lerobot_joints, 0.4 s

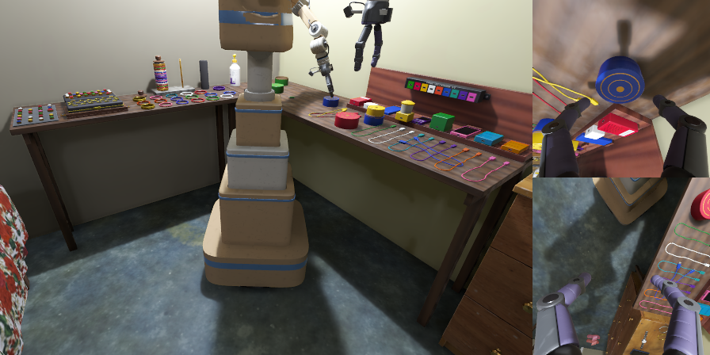R joints 122 56 -111 128 -83 17 110, 307 -339 1033, 0 0 -100, 64 77 0, 89, tips 0 -53 146, 0 53 146. L joints 72 61 -115 111 -30 -33 22, 370 343 801, 38 -8 -92, 21 98 0, 93, tips 0 55 146, 0 -54 147. Torso joints 548. Base. Camera 37 -1197 1142, 0 87 -49, 100 1 3
{"right_j1.pos": 122.4, "right_j2.pos": 55.9, "right_j3.pos": -111.4, "right_j4.pos": 128.4, "right_j5.pos": -83.2, "right_j6.pos": 16.6, "right_j7.pos": 110.3, "right_grip.pos": 71, "right_thumb_x.pos": 0.0, "right_thumb_y.pos": -53.2, "right_thumb_z.pos": 146.1, "right_index_x.pos": 0.0, "right_index_y.pos": 52.7, "right_index_z.pos": 146.5, "left_j1.pos": 72.5, "left_j2.pos": 61.1, "left_j3.pos": -114.9, "left_j4.pos": 111.1, "left_j5.pos": -30.4, "left_j6.pos": -32.9, "left_j7.pos": 21.8, "left_grip.pos": 74, "left_thumb_x.pos": 0.0, "left_thumb_y.pos": 55.4, "left_thumb_z.pos": 146.0, "left_index_x.pos": 0.0, "left_index_y.pos": -54.2, "left_index_z.pos": 146.7, "t1.pos": 548.0, "forward.pos": 0.0, "left.pos": 0.0, "turn_left.pos": 0.0}

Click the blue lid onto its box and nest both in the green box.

{"right_j1.pos": 122.4, "right_j2.pos": 55.9, "right_j3.pos": -111.4, "right_j4.pos": 128.4, "right_j5.pos": -83.2, "right_j6.pos": 16.6, "right_j7.pos": 110.3, "right_grip.pos": 71, "right_thumb_x.pos": 0.0, "right_thumb_y.pos": -53.3, "right_thumb_z.pos": 146.1, "right_index_x.pos": 0.0, "right_index_y.pos": 52.7, "right_index_z.pos": 146.4, "left_j1.pos": 72.4, "left_j2.pos": 60.7, "left_j3.pos": -114.8, "left_j4.pos": 111.1, "left_j5.pos": -30.6, "left_j6.pos": -33.2, "left_j7.pos": 22.1, "left_grip.pos": 74, "left_thumb_x.pos": 0.0, "left_thumb_y.pos": 55.7, "left_thumb_z.pos": 146.0, "left_index_x.pos": 0.0, "left_index_y.pos": -54.6, "left_index_z.pos": 146.6, "t1.pos": 548.0, "forward.pos": 0.0, "left.pos": 0.1, "turn_left.pos": 0.0}
